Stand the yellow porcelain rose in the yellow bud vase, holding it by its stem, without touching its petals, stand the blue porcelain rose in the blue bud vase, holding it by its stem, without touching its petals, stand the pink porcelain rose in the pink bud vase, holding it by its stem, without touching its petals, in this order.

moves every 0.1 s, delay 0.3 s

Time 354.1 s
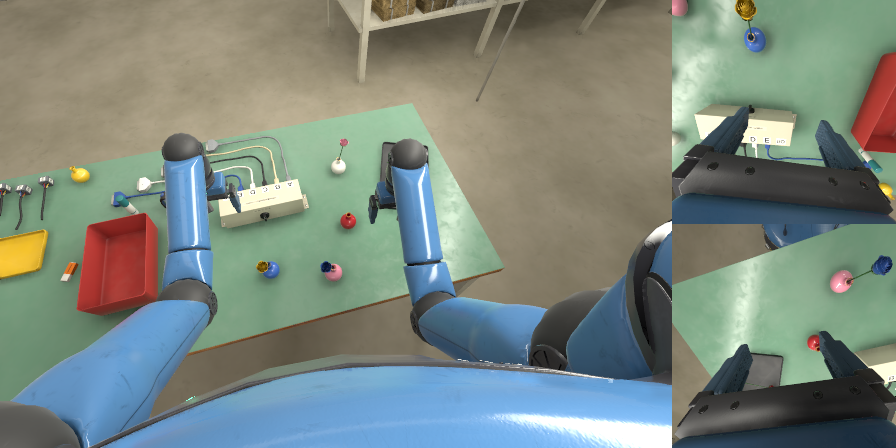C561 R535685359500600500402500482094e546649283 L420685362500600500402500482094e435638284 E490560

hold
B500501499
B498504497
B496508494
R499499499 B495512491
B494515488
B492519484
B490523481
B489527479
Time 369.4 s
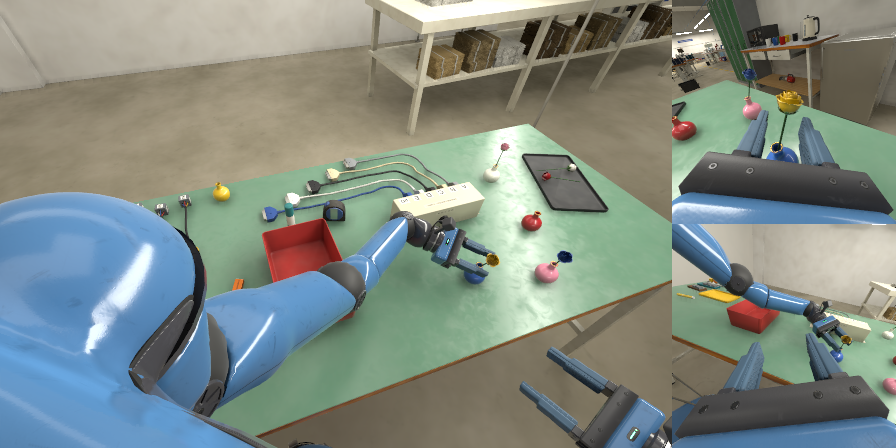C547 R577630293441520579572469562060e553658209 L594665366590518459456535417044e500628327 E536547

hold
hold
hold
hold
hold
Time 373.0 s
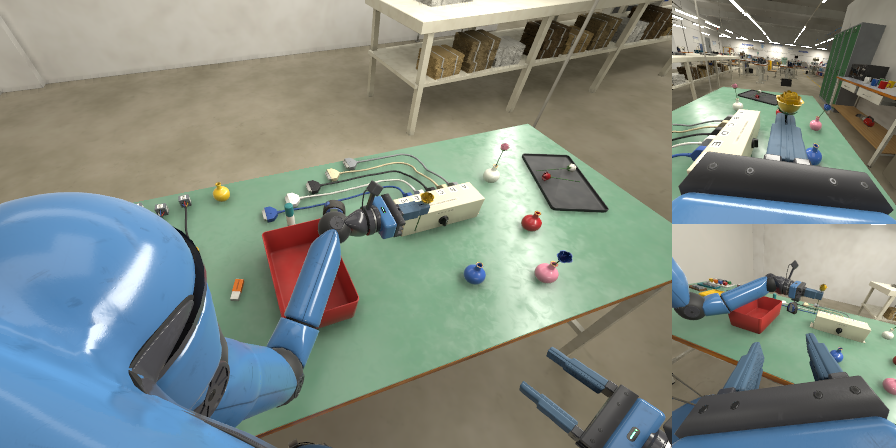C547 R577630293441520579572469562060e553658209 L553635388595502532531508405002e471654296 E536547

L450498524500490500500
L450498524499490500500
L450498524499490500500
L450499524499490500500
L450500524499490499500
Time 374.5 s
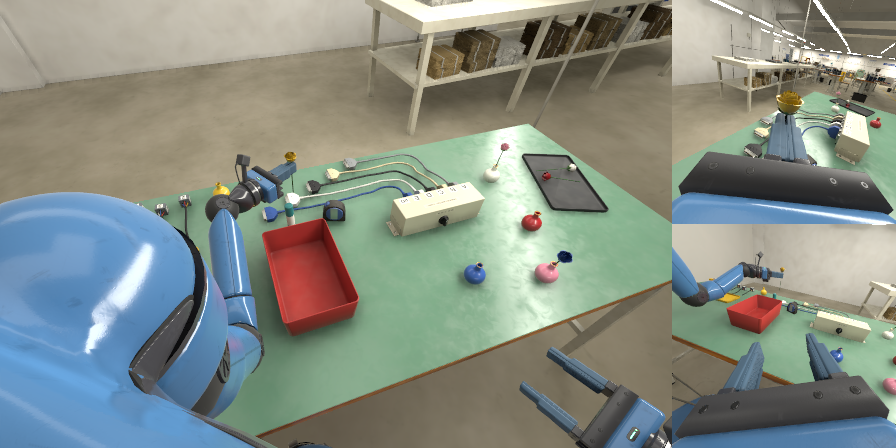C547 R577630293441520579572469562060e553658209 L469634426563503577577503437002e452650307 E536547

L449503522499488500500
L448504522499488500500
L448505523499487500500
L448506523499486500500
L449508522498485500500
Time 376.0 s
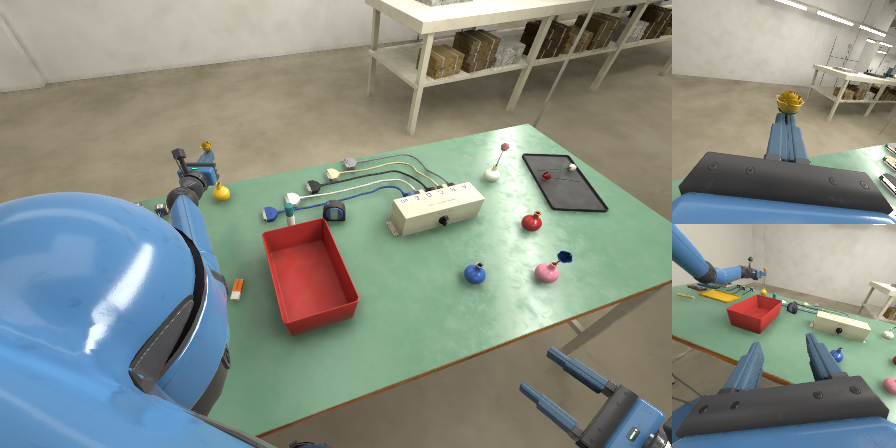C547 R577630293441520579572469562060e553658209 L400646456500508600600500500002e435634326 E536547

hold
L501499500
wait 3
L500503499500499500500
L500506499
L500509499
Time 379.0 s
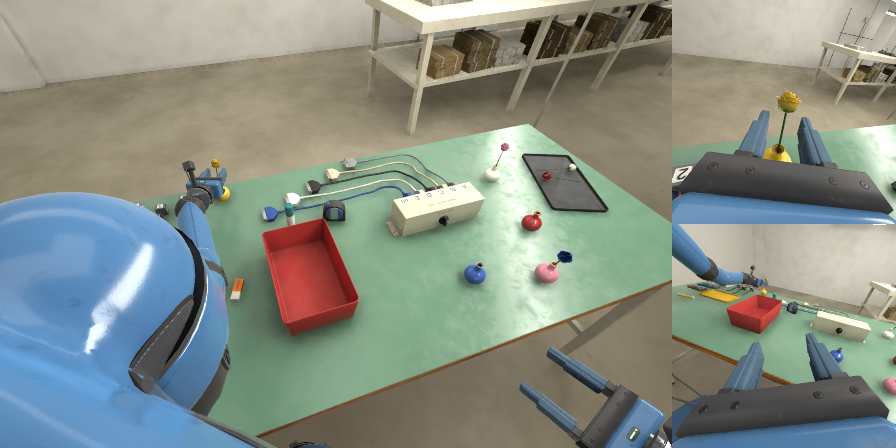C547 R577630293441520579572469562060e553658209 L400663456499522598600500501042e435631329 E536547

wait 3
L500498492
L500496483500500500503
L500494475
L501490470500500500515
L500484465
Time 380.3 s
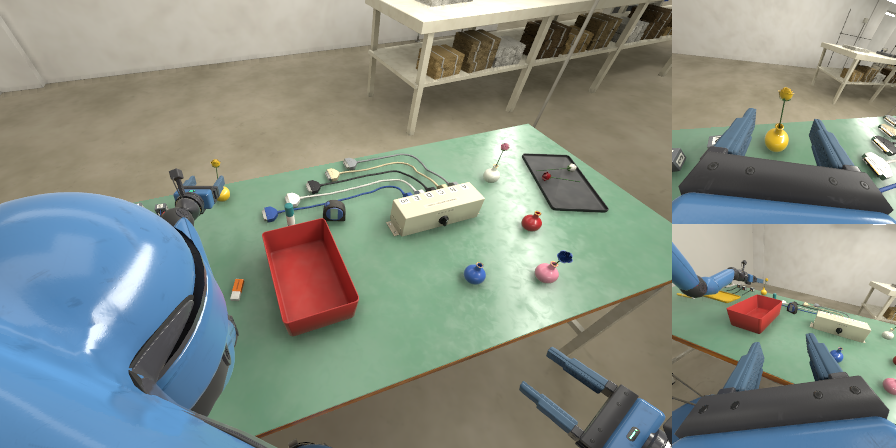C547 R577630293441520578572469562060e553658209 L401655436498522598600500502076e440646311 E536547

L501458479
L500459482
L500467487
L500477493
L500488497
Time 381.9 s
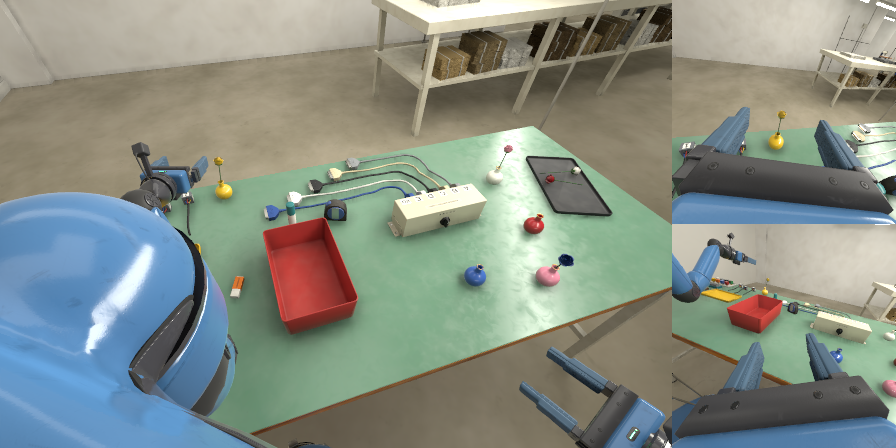C547 R577630293441520579572469562060e552658209 L401625418499522598600500501092e441649303 E536547

B520460535
B522455539
B525451542
L502499500 B527448545
B529445549
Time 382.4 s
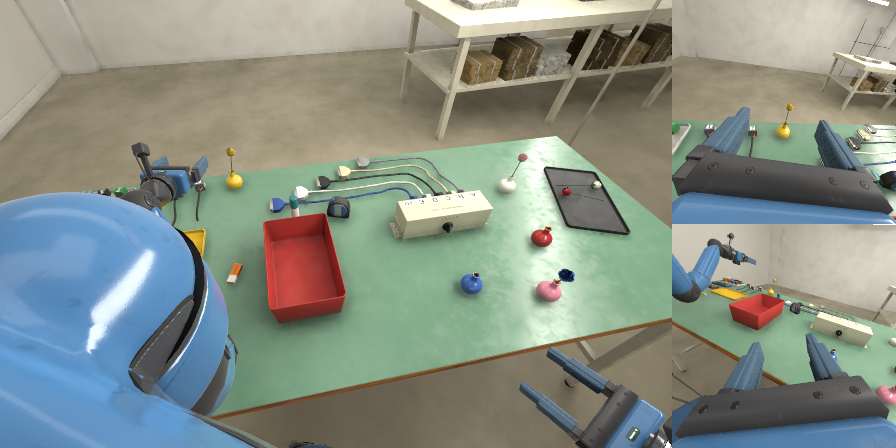C547 R577630293441520579572469562060e550658209 L401625418499522598600500501092e440649304 E536547

B530442551
B531440553
B533438554
B533437555
B533437556
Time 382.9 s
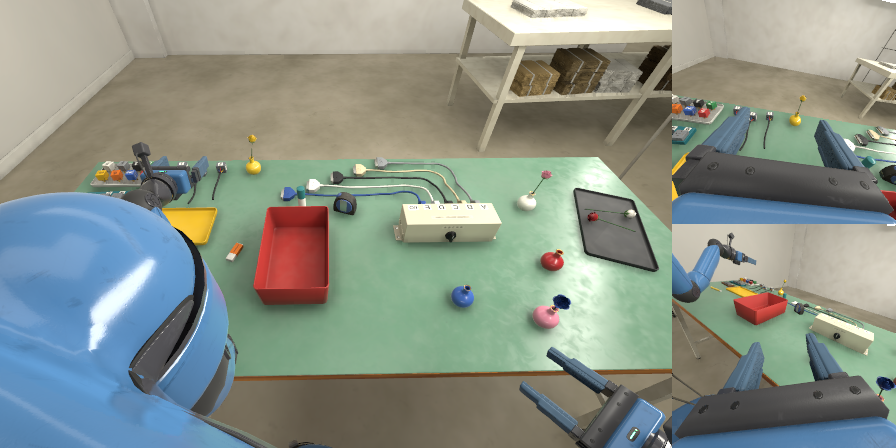C547 R577630293441520579572469562060e549658209 L401625419499522598600500501092e439649305 E536547

B534436557
B534436556
B533437555
B532439554
B531441552
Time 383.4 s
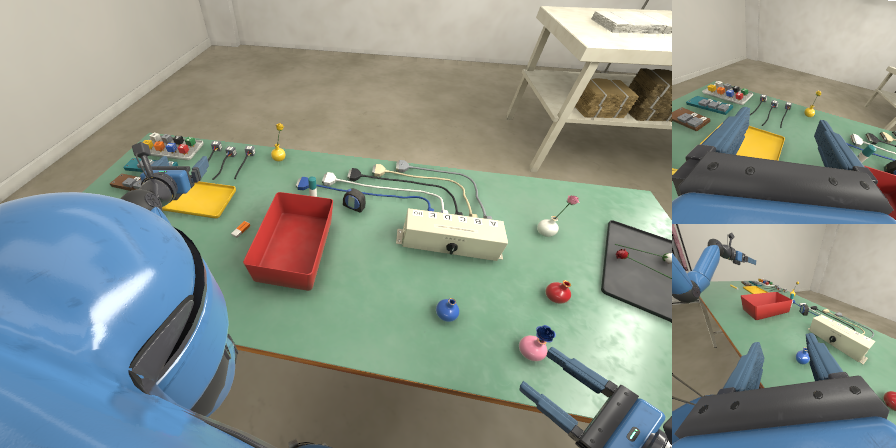C547 R577630293441520579572469562060e553658209 L401625419499522598600500501092e441649303 E536547

B529443550
B528446548
B526449545
B524452541
B522457537
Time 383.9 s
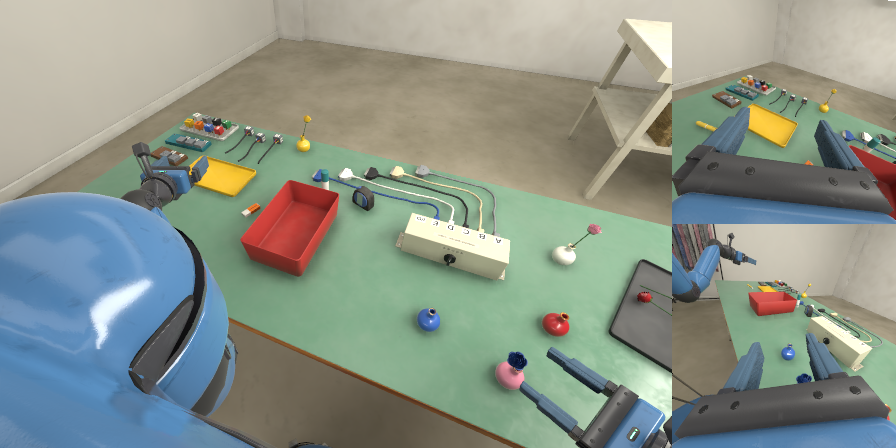C547 R576631293441520579572469562060e549658209 L401625419499522598600500501092e439649305 E536547

B520462534
B517466530
B514470525
B511476520
B508482516
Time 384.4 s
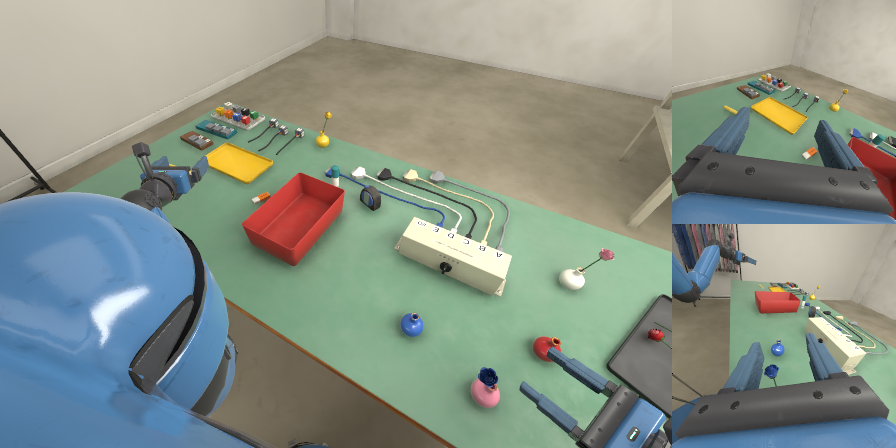C547 R576631293441520579572469562060e550658209 L401625419499522598600501501092e439649304 E536547

B506488511
B503494506
hold
hold
hold
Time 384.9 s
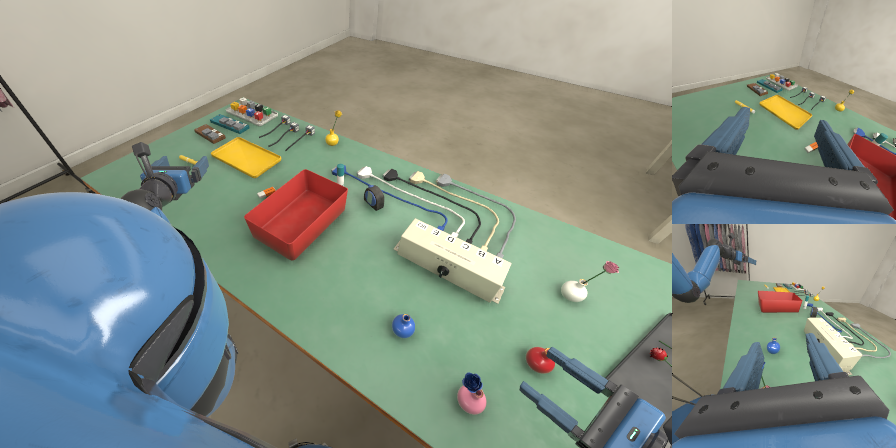C547 R576631293441520579572469562060e552658209 L401625419499522598600501501092e440649303 E536547

hold
hold
hold
hold
hold
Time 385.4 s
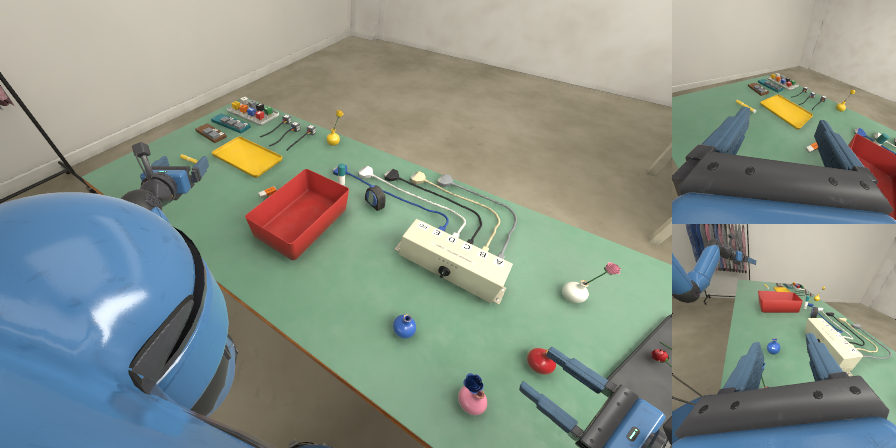C547 R577630293441520579572469562060e553658209 L401625419499522598600500501092e441649303 E536547

R499506497499499500500
R499515494
R498526491498499499500
R497535489498498499500
R496540487498498499500
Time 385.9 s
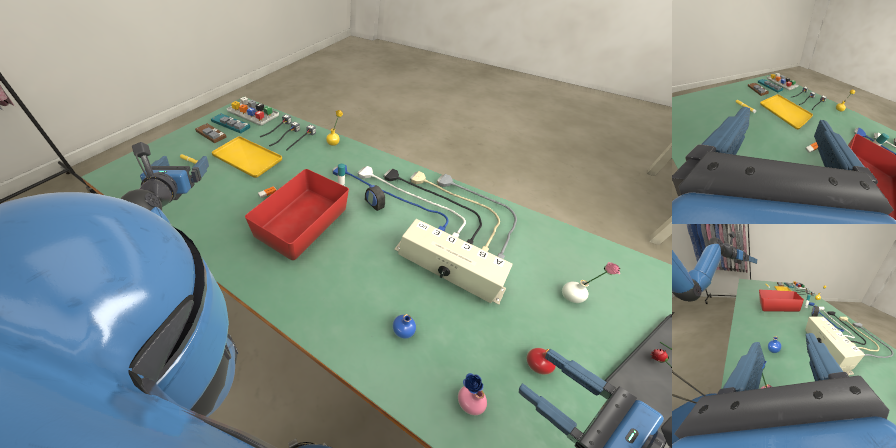C547 R577632292441521578572469562060e552658209 L401625418499522598600500501092e441649303 E536547

R496541487498498499500
R496537490498498499500
R495530493498499499500
R494521498498499499500
R493513503498499499500
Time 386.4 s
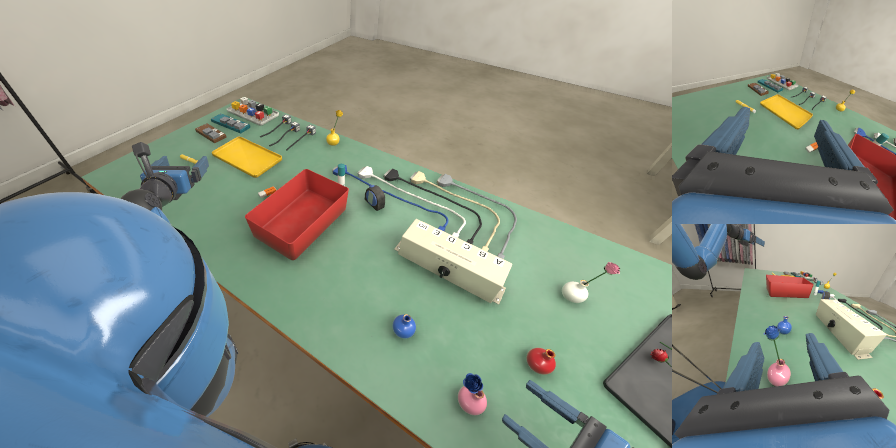C547 R575650286439524576569470566060e544658204 L401625419499522598600500501092e441649303 E536547

R495506503
hold
hold
R501500500
hold
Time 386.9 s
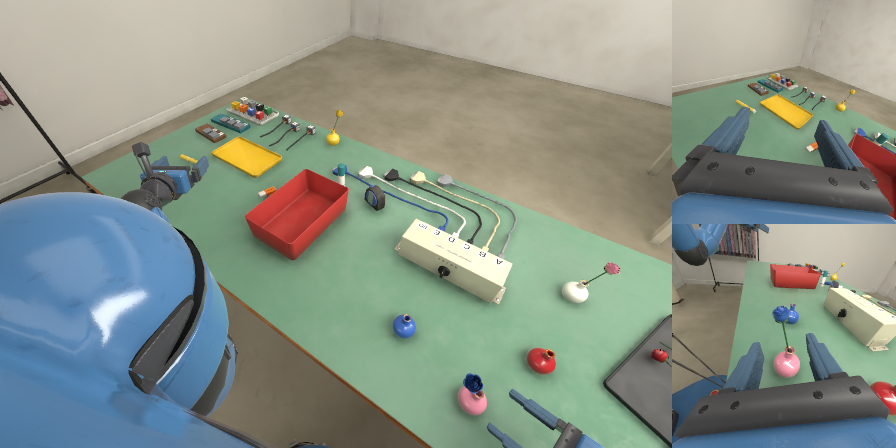C547 R572661285438527574568471568060e541657202 L401625418499522598600500501092e441649303 E536547

R498501503
R494502508
R490504512500499500497
R488505515
R488506516
R489505514501500500492
R490504511501500500487
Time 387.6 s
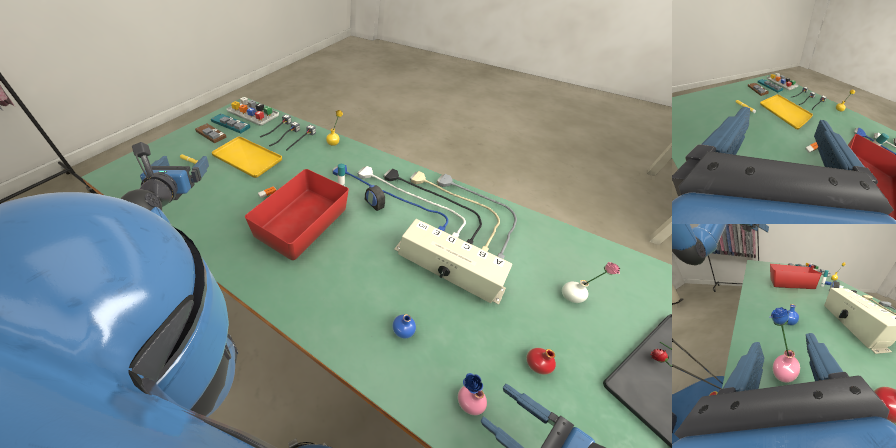C547 R570662288438527573568471568060e541657201 L401625419499522598600500501092e441649303 E536547

R492503509
R494502506
hold
R500500500
hold
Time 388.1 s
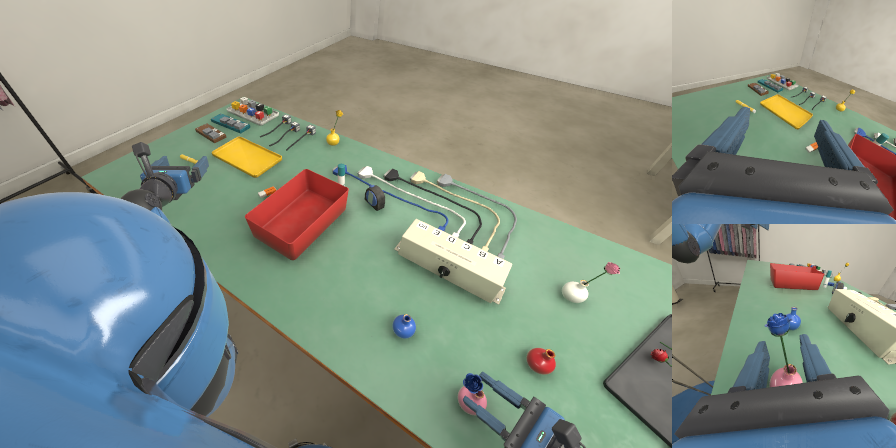C547 R564665296437526573567471568044e542657199 L401625419499522598600500501092e441649303 E536547

hold
R500500500500500500460
R500500500500500500460
R500500500500500500460
R500500500500500500461
hold
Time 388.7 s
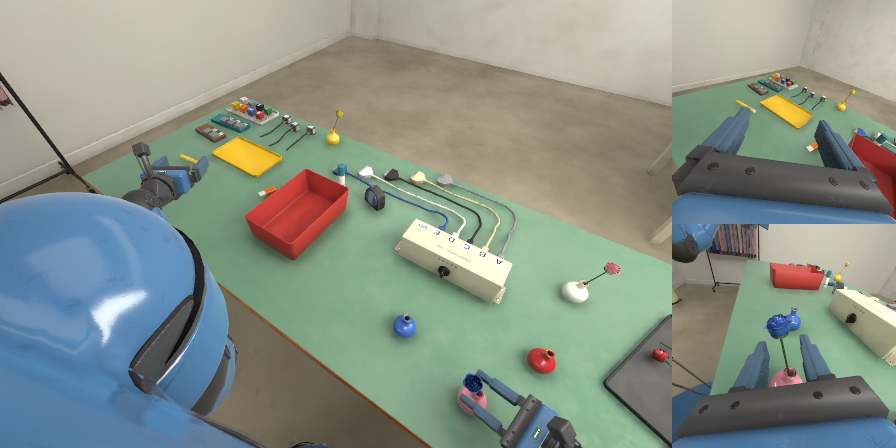C547 R563665297437526573567471568044e542657199 L401625419499522598600500501092e441649303 E536547

hold
R500499500
hold
hold
hold
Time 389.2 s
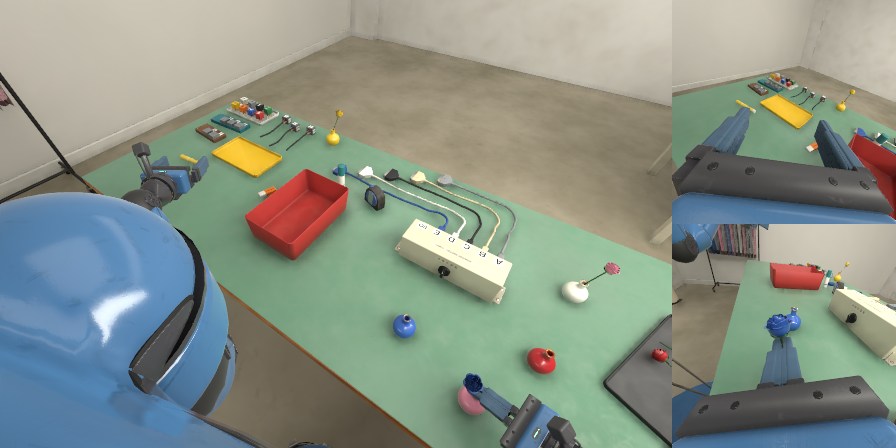C547 R563665297437526573567471568001e542657199 L401625419499522598600500501092e441649303 E536547

R500499499497495500500
R499499499495490500500
R499499500495488500500
R499499499495488500500
R498496499496490501500
R498492499497492503500
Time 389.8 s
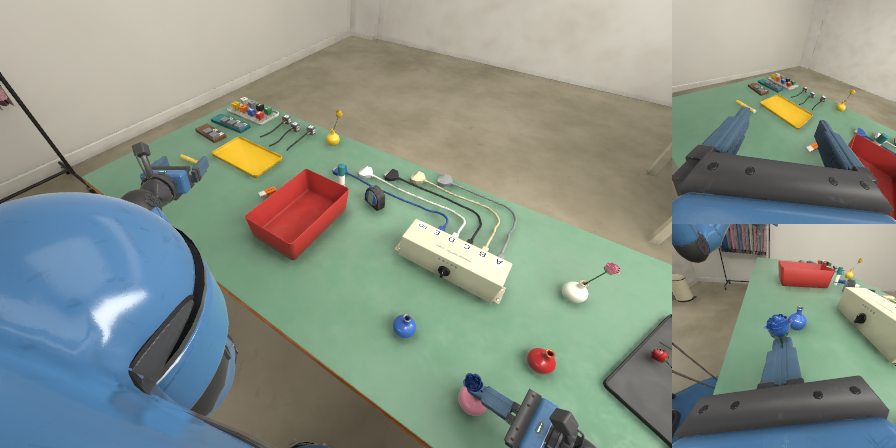C547 R563665296430530566560474576001e545658202 L401625419499522598600500501092e441649303 E536547

R499487499499496507500
R500485499500499510500
R501490500500500508500
hold
hold
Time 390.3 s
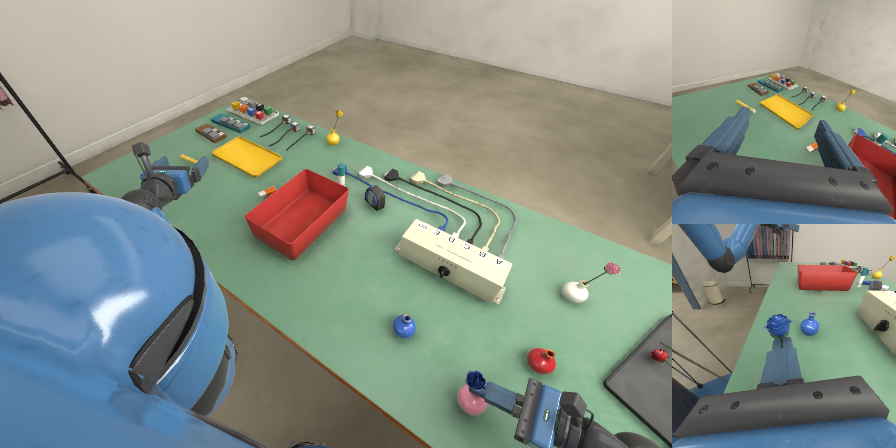C547 R562662296420529553550481585001e552658209 L401625418499522598600500501092e441649303 E536547

hold
R499507500502505494500
R499514500504510489500
R500512500505513491500
R502507500505513495500
R502504500504510498500
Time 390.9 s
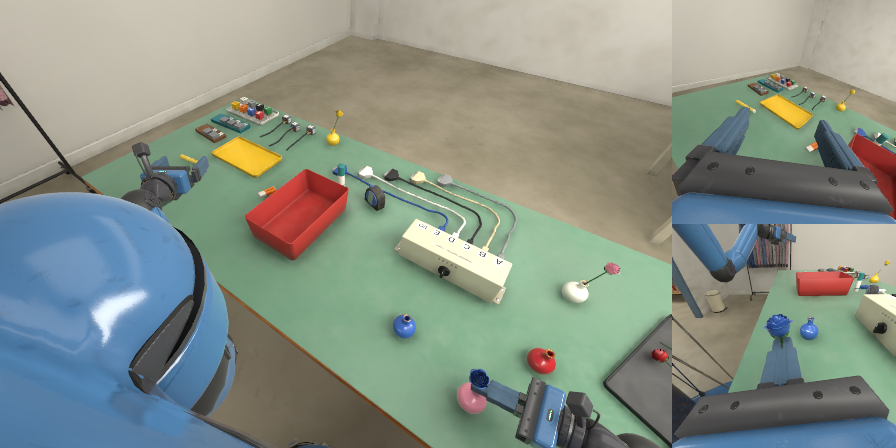C547 R562660296421525556553482583001e551658208 L401625418499522598600500501092e441649302 E536547

R502503501502506500500
R501502501499499500500
R500501499496491500500
R499499499495488500500
R499499499495487500500
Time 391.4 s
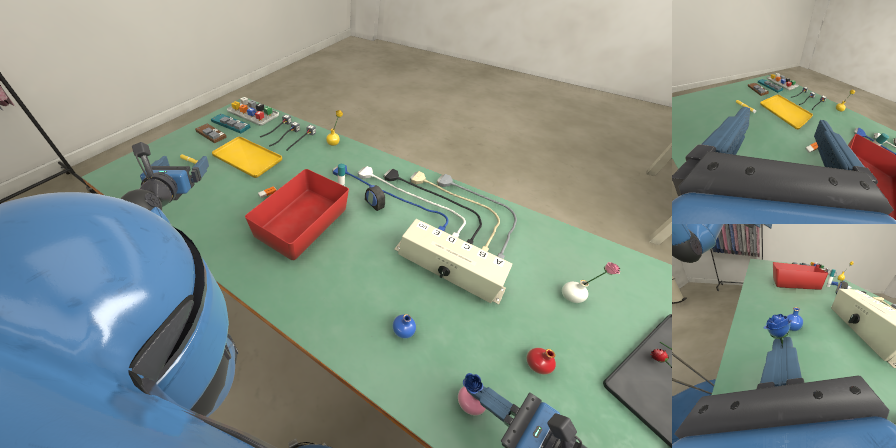C547 R563665297436527572566471570001e543658200 L401625419499522598600500501092e441649303 E536547

R499499499495487500500
R499499499495488500500
R498496499496491501500
R498492499497494503500
R499488499499497507500
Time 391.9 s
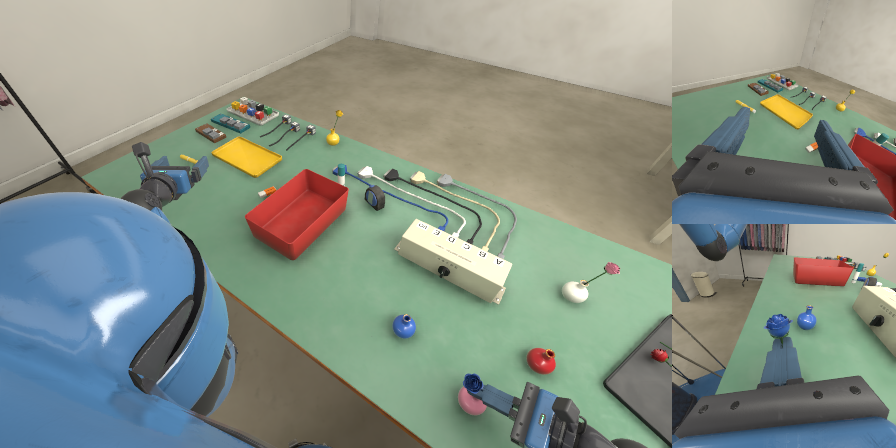C547 R562665296424532557552477582001e551658208 L401625418499522598600500501092e441649303 E536547

R500486500500499510500
R501490500500500507500
R501496500500500503500
hold
hold
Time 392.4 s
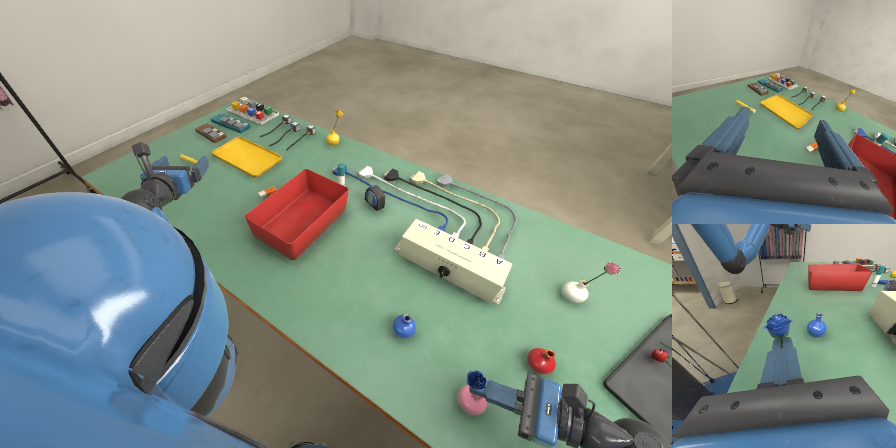C547 R562661296416529545543485589001e556658213 L401625418499522598600500501092e441649303 E536547

R500495500500500502500
R500489500500500505500
R502485499500500509500
R504482499500500512500
R502477500500500509500
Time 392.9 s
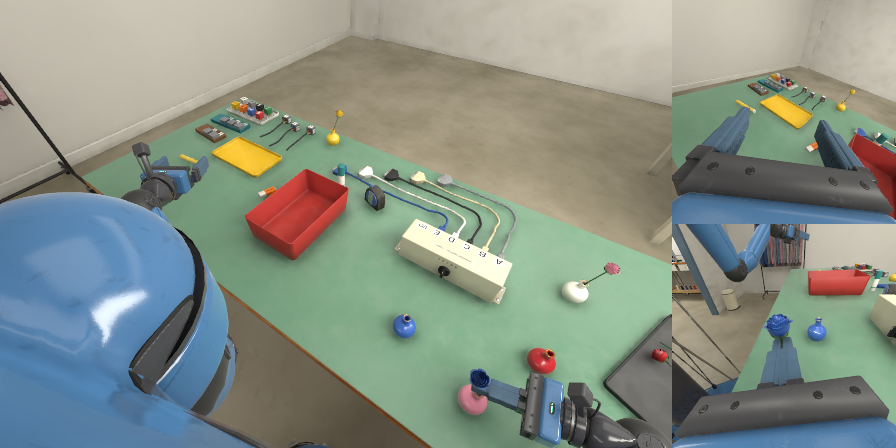C547 R562659296414524545543487589001e557658214 L401625418499522598600500501092e441649303 E536547

R498473503500499505500
R488474514499497502500
R479480526499495502500
R474488535499494502500
R474493539499495502500
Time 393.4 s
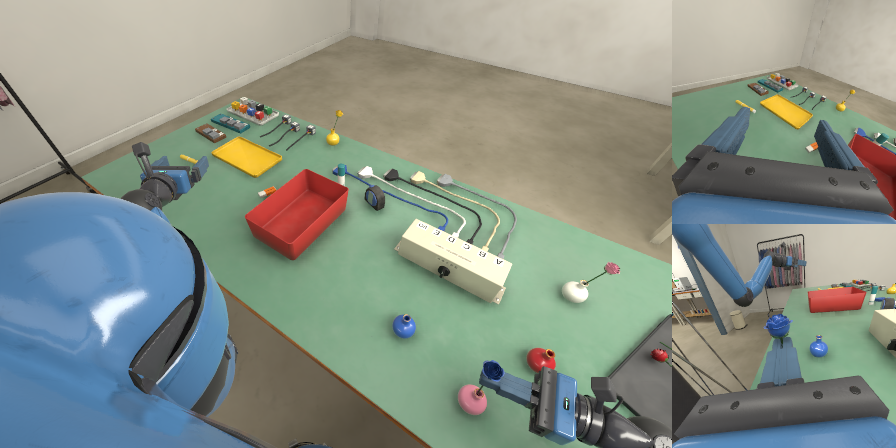C547 R562647296411511545544494589001e559658215 L401625419499522598600500501092e441649303 E536547

R473496540499496501500
R473498540500496501500
R473500539500496501500
R475502537499496501500
R478505532499496501500
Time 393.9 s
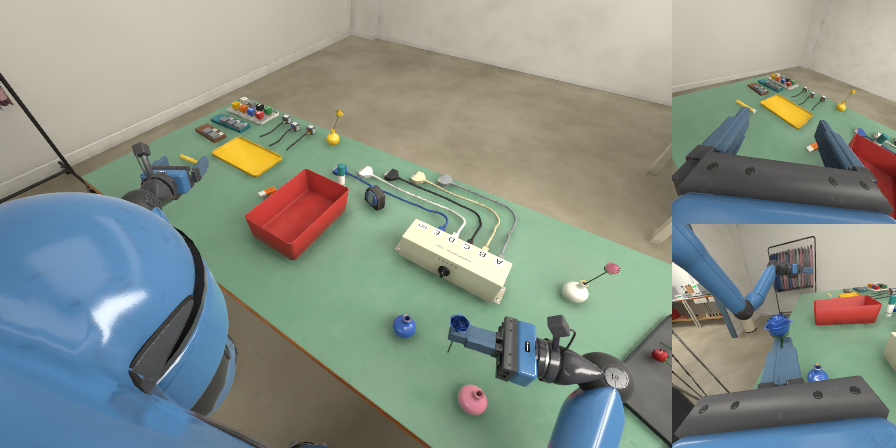C547 R549641314407509535535498593001e563655228 L401625418499522598600500501092e441649303 E536547

R483508526499497501500
R490511516500498501500
R495512507500498500500
R498508502
hold
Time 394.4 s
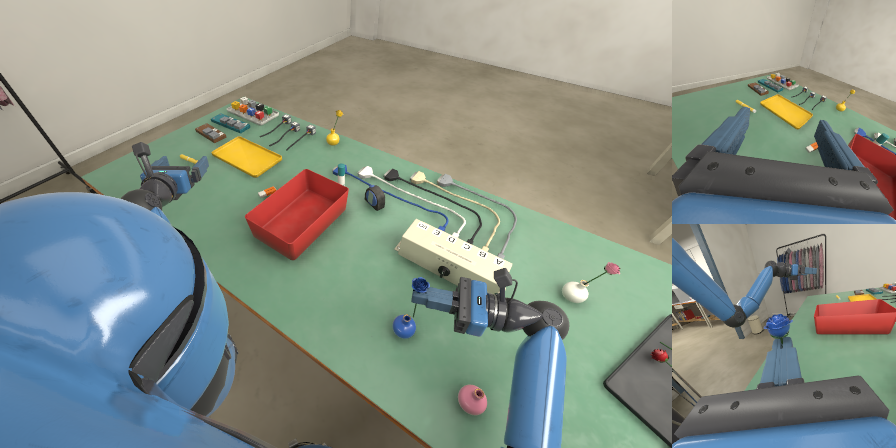C547 R536642333404507527527500596001e564650243 L401625418499522598600500501092e441649302 E536547

hold
hold
R500503500
R501506500
R501508500
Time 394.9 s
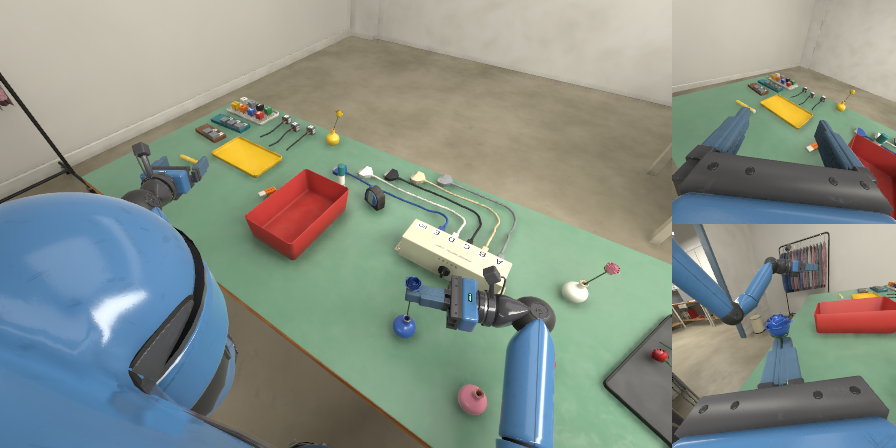C547 R535646335404507526526500597001e564649245 L401625419499522598600500501092e441649303 E536547

R501510500
R501512500
R501514499500500499500
R499516500499500497500
R498518500498500494500
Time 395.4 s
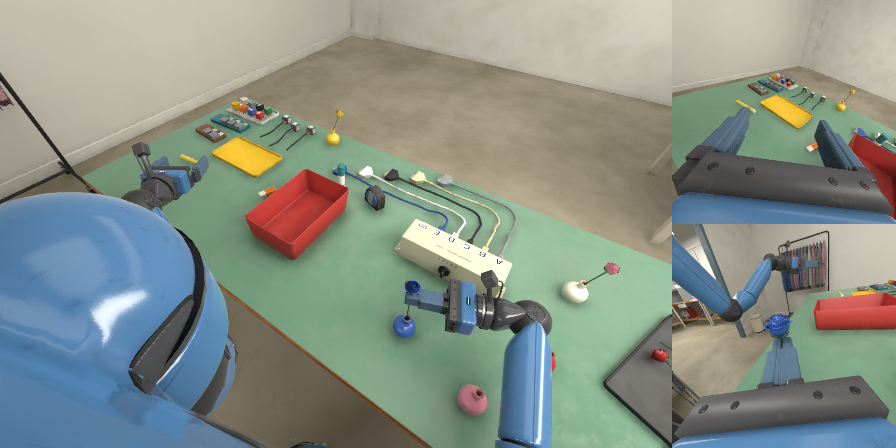C547 R535650335404507526526500597001e564649245 L401625419499522598600500501092e441649303 E536547

R497519500498500492500
R498518500498499492500
R499515500498500494500
R500511500499500497500
hold
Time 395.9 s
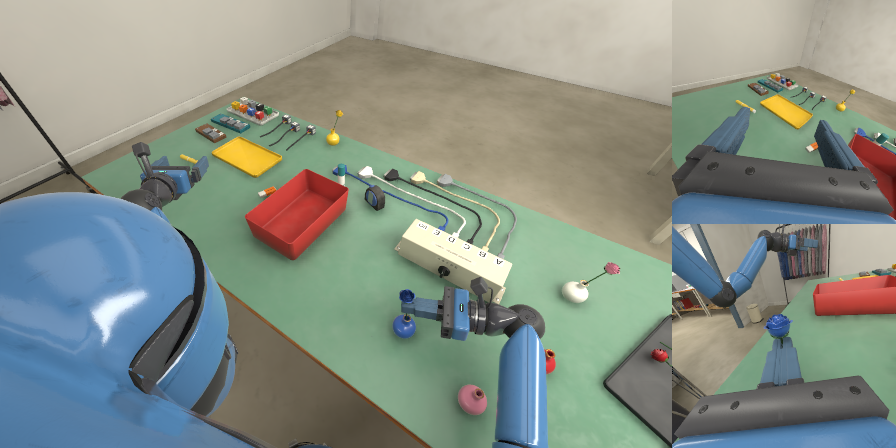C547 R534660335405516525526500597001e564649245 L401625418499522598600500501092e441649303 E536547

R501501500500500499500
hold
hold
R500500500500500500540
R500500500500500500540
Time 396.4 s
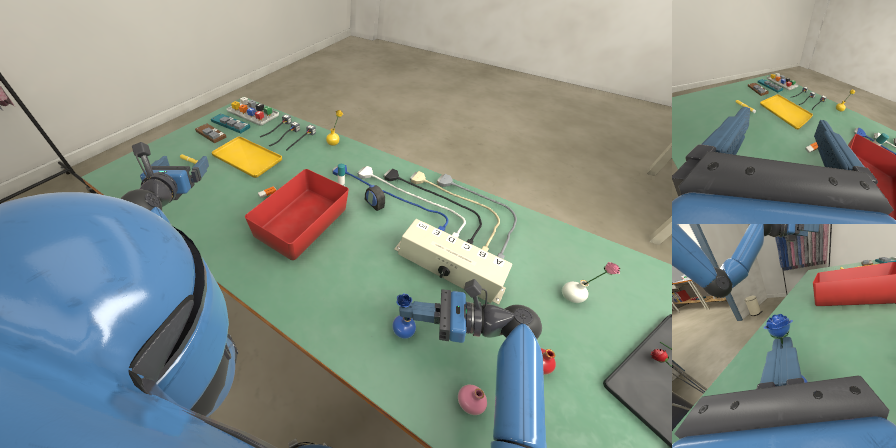C547 R535664335405521525525500597001e564649245 L401625418499522598600500501092e441649303 E536547

R500499500500500500540
R500499500500500500540
R500500499500500500533
hold
hold
R500499500
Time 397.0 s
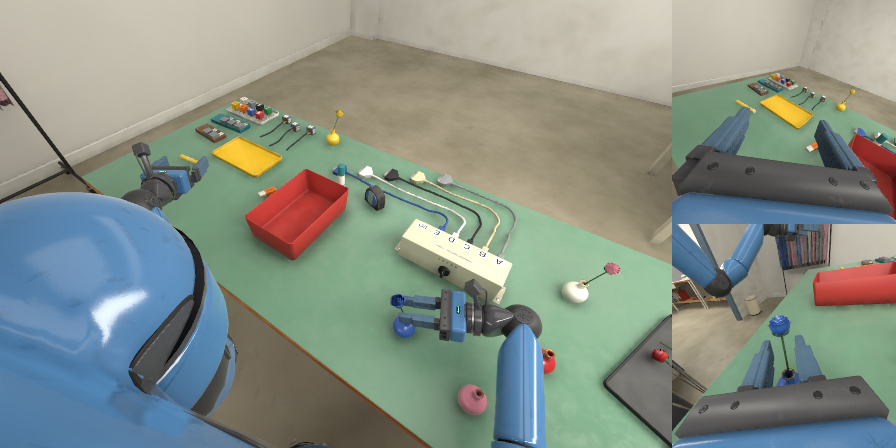C547 R535663335405521525525500597038e564649245 L401625418499522598600500501092e441649303 E536547

hold
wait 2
R507498498
R515497496
R522495495500502501500
R526493495500505502500
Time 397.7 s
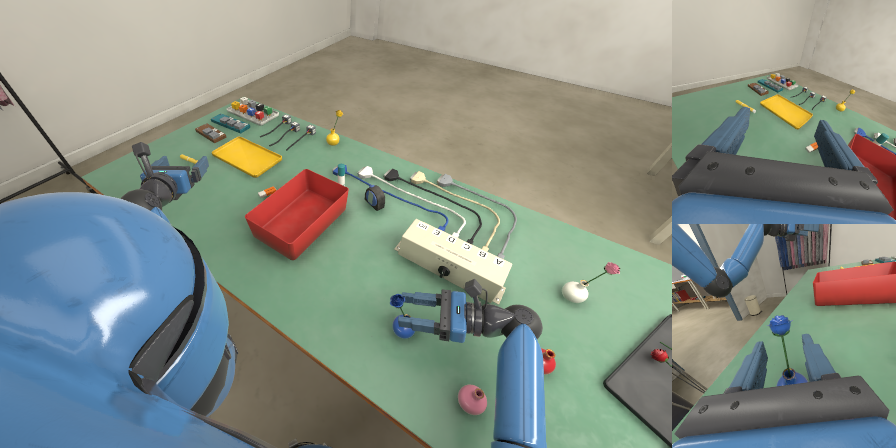C547 R535663335405521525525500597050e564649245 L401625418499522598600500501092e441649303 E536547

R527491497500510503500
R527489499499514503503
R529488501498517504500
R533488502498518504500
R537488503499518504500
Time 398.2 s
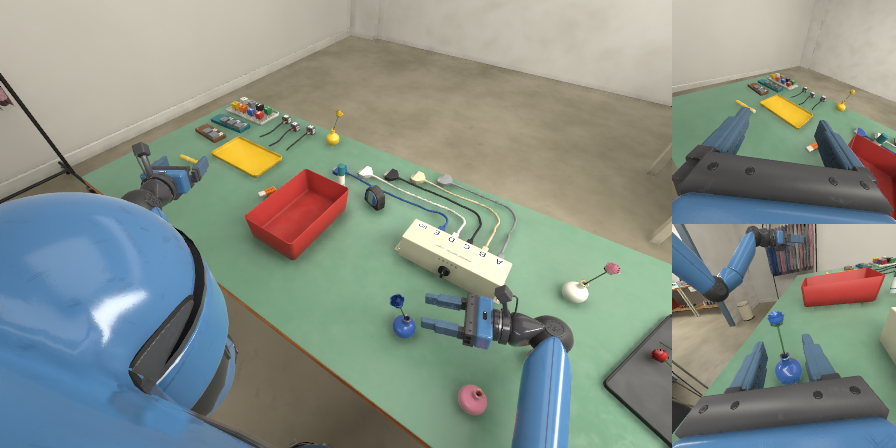C547 R548660333408518535536501593050e567650242 L401625418499522598600500501092e441649303 E536547

R540489503499518504500
R542492503499518505500
R545493504499518505500
R546494504499518504500
R548495503499518504503
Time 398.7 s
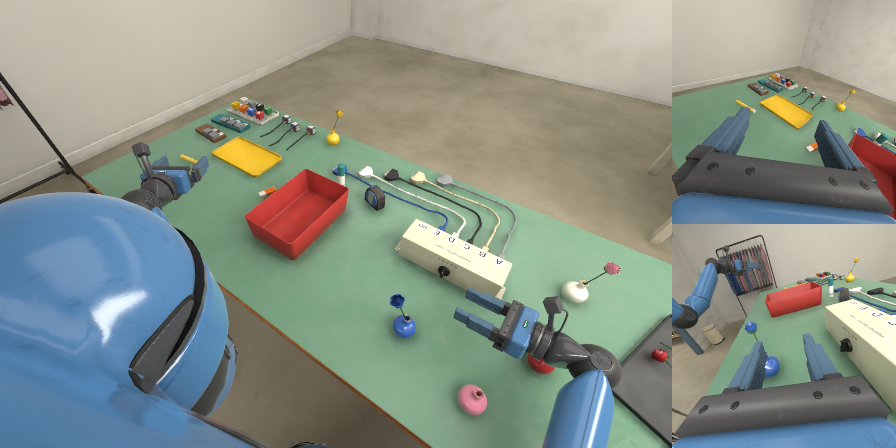C547 R568654334424514563565508576053e567653232 L401625418499522598600500501092e441649303 E536547

R549497503498518504500
R550499504498518504500
R551500504499518504500
R551501504499518504500
R550503504498518504500
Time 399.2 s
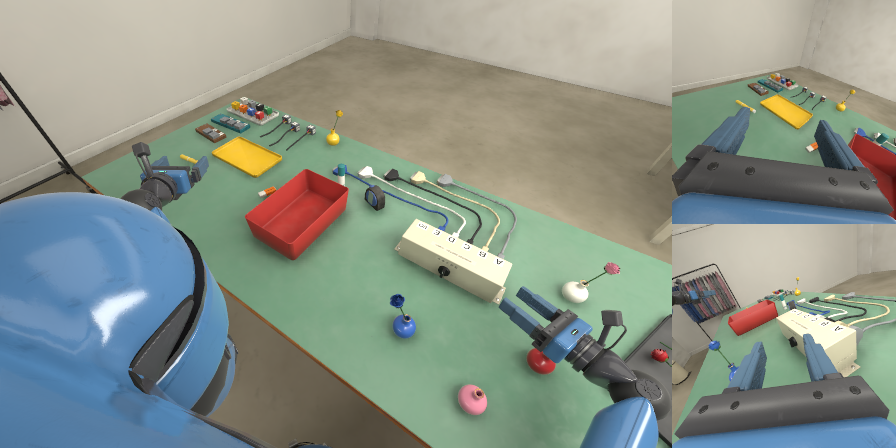C547 R594651337448510585585516550053e570654229 L401625419499522598600500501092e441649303 E536547

R549504504498518504500
R547506503499518504500
R546508504499518504500
R543509505498518504500
R541509505498518504503
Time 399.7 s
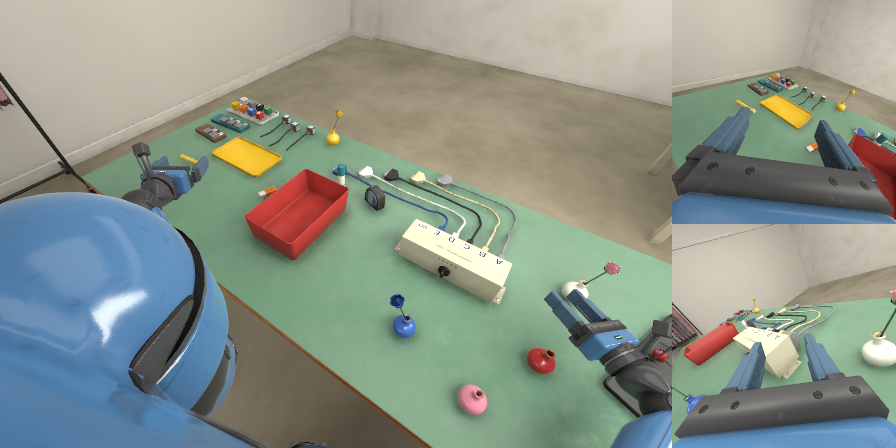C547 R619652339475510596595523522056e574653229 L401625419499522598600500501092e441649303 E536547

R537511505498518504500
R533513507498518504500
R527513509498518504500
R521511510499517503504
R513508510499513502500
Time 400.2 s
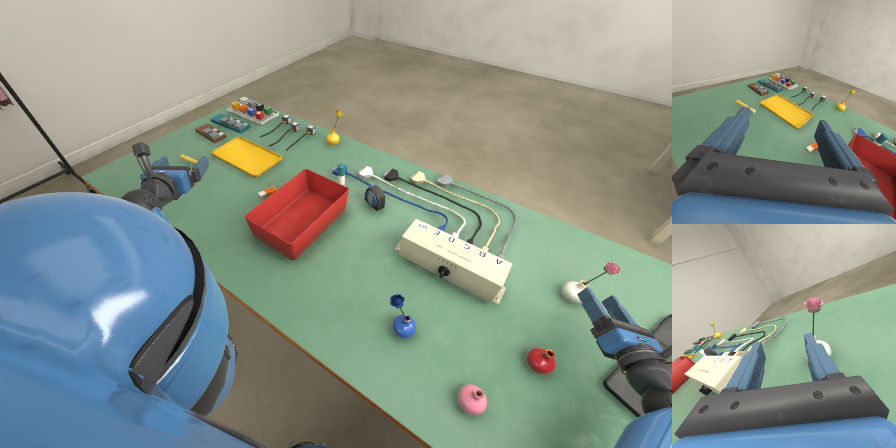C547 R644658341511512599594532486056e578651231 L401625419499522598600500501092e441649303 E536547

R507505509499508502500
R503502506499504501500
R501500502500502500500
hold
R499500500
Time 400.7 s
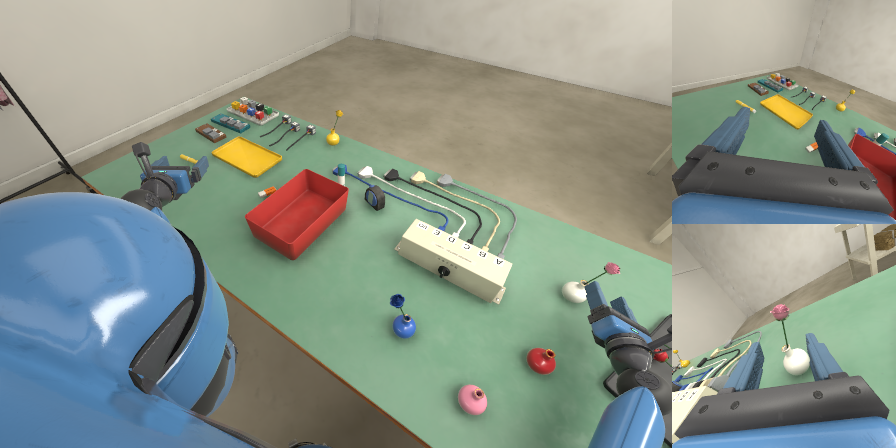C547 R653663346532515593586536464060e578650234 L401625418499522598600500501092e441649303 E536547

hold
hold
R502501506
R504501513500500500497
R506501518
R507503520500499500500
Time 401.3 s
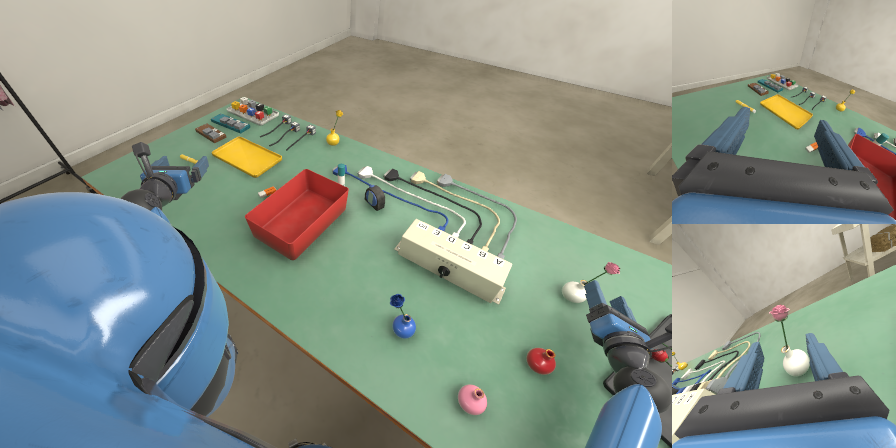C547 R653663347534515593586536463060e578650235 L401625419499522598600500501092e441649303 E536547

R507503519500499500490
R506502516500500500487
R505502513
R504502510
R502501506
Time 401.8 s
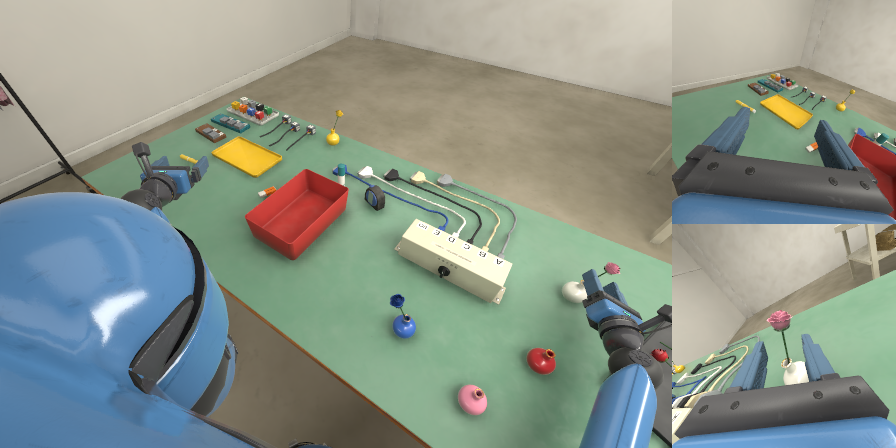C547 R657664357533515593586536464044e583645243 L401625418499522598600500501092e441649303 E536547

hold
hold
hold
R500499499500500500460
R500499500500500500460
R500500500500500500460
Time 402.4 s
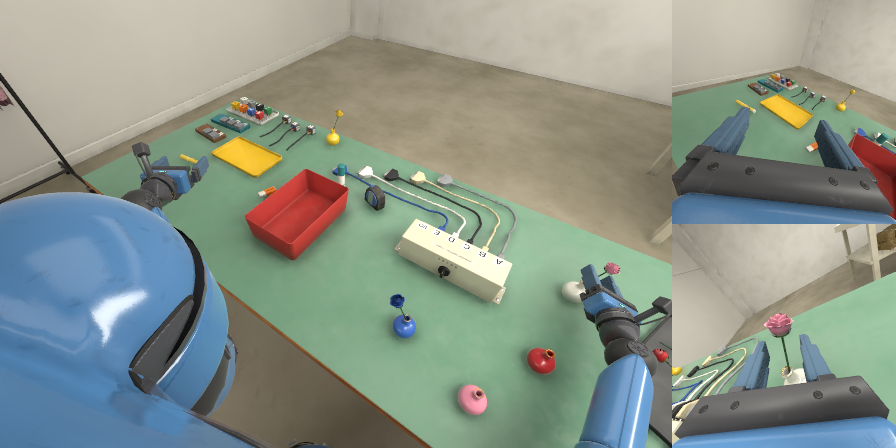C547 R658665360533515593586536464044e586641247 L401625418499522598600500501092e441649303 E536547

hold
R500499500500500500472
hold
hold
hold
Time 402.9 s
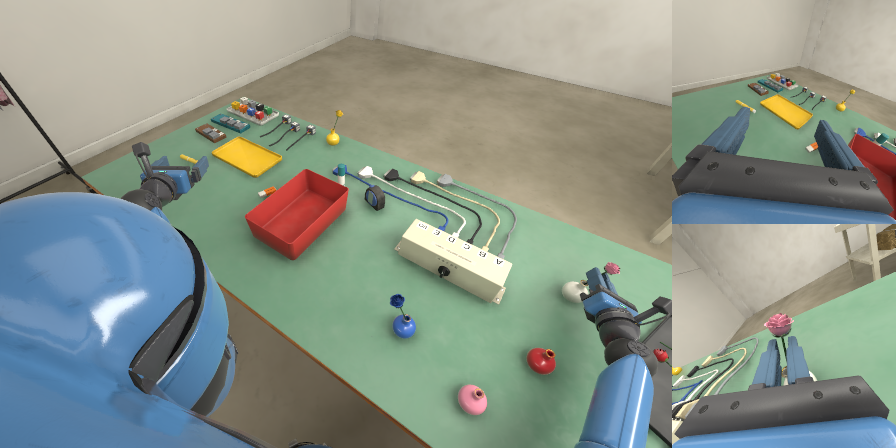C547 R658665360533515593586536464007e586641247 L401625418499522598600500501092e441649303 E536547

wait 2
R500500500502495500500
R499500500504489500500
R500499500505487500500
R500497500505488500500
R501495500504490499500
